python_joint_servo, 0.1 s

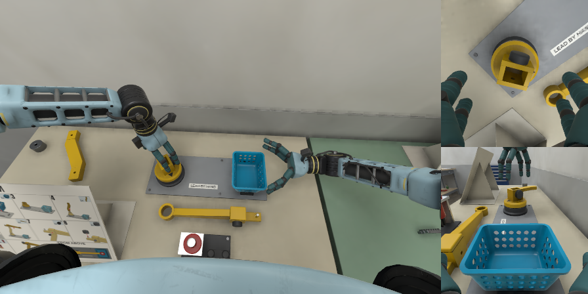R joints 58 50 -109 72 8 65 130, 423 -132 124, 0 99 -11, 100 0 0, 112, tips 18 -86 119, 19 88 118, -19 87 118, -19 -87 118. L joints 99 53 -120 113 -94 67 -72, 427 217 162, 0 0 -100, -65 -76 0, 107, tips 19 62 131, 19 -61 131, -19 -61 131, -19 61 132. Torso joints 850. Base. Head 3 57. Camera 125 3 687, 54 3 -84, 5 -100 0
right.servo_j([1.006, 0.869, -1.900, 1.251, 0.147, 1.141, 2.268])
right.gripper.move(0.112)
right.move_thumb(0.018, -0.086, 0.119)
right.move_index(0.019, 0.088, 0.118)
right.move_middle(-0.019, 0.087, 0.118)
right.move_ring(-0.019, -0.087, 0.118)
left.servo_j([1.733, 0.929, -2.098, 1.965, -1.640, 1.166, -1.249])
left.gripper.move(0.107)
left.move_thumb(0.019, 0.062, 0.131)
left.move_index(0.019, -0.061, 0.131)
left.move_middle(-0.019, -0.061, 0.131)
left.move_ring(-0.019, 0.061, 0.132)
torso.move(0.850)
base.move(0.000, 0.000, 0.000)
head.move(0.053, 0.994)

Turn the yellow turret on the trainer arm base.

right.servo_j([1.005, 0.867, -1.899, 1.248, 0.148, 1.145, 2.267])
right.move_thumb(0.018, -0.088, 0.118)
right.move_middle(-0.019, 0.088, 0.117)
right.move_ring(-0.019, -0.089, 0.117)
left.servo_j([1.709, 0.920, -2.104, 1.953, -1.656, 1.145, -1.248])
left.gripper.move(0.108)
left.move_index(0.019, -0.062, 0.131)
left.move_middle(-0.019, -0.062, 0.131)
left.move_ring(-0.019, 0.062, 0.131)
